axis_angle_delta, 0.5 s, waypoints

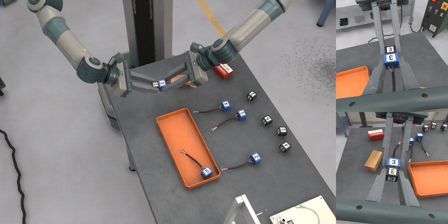R 490 322 114, -48 65 -59, 83 55 -8, 27. L 467 357 113, 39 -68 -62, -83 -55 9, 31. Camera 1205 690 1181, -50 -22 -84, -40 92 0

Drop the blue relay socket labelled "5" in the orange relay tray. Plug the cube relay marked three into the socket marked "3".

right position: -1.0 1.1 0.0; rotation: 0.67 0.73 -0.13 0.6; gripper: 0.0
left position: 0.5 -0.7 0.2; rotation: -0.79 -0.59 -0.20 1.6; gripper: 0.0
